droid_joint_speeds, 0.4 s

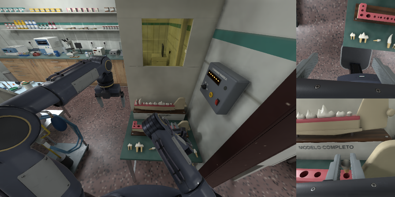R joints -37 83 -57 123 3 -83 39, 557 -201 133, 98 9 -20, 9 -100 1, 18. L joints -16 18 0 73 -19 94 16, 464 200 424, 0 0 -100, 0 -100 0, 110. Torso joints 564. Base. Camera 59 1 790, 78 1 -62, 1 -100 0

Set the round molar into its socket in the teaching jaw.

[0.09, 0.11, 0.09, -0.08, 0.07, -0.05, -0.03, 0.88, 0.00, 0.00, 0.00, 0.00, 0.00, 0.00, 0.00, 0.00, 0.000, 0.000, 0.000, 0.000]
